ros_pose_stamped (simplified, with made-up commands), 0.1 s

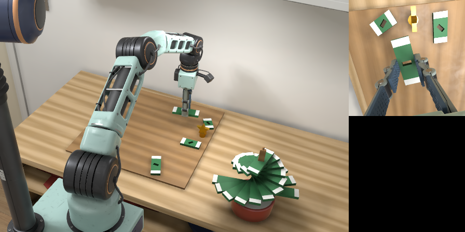R 684 5 102, 0 0 -100, -98 -20 0, 33. Base. Camera -583 -447 1105, 73 29 -61, 39 -92 4
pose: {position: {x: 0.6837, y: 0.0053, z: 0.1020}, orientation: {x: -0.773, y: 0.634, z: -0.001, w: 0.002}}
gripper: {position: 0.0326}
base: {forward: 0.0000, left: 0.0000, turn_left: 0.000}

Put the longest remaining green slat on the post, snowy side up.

pose: {position: {x: 0.6659, y: -0.0136, z: 0.1370}, orientation: {x: -0.823, y: 0.568, z: -0.001, w: 0.002}}
gripper: {position: 0.0228}
base: {forward: 0.0001, left: 0.0000, turn_left: 0.000}
